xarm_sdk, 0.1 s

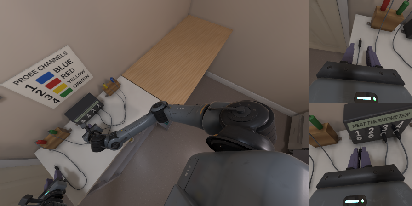R 626 68 62, 85 -1 -53, -1 -100 0, 11. L 566 348 62, 83 -1 -56, -1 -100 0, 38. Base. Camera 196 -50 722, 26 -36 -90, -81 -58 0
right.set_servo_cartesian([626.4, 68.4, 61.7, 179.6, -57.7, -0.4])
right.set_gripper_position(100)
left.set_servo_cartesian([566.0, 347.8, 62.0, -179.7, -56.2, -0.8])
left.set_gripper_position(342)
base.move(0.0, 0.0, 0.0)

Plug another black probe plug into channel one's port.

right.set_servo_cartesian([641.4, 67.9, 48.7, 179.9, -57.6, -0.4])
right.set_gripper_position(0)
left.set_servo_cartesian([566.0, 346.6, 61.9, -179.9, -56.3, -0.7])
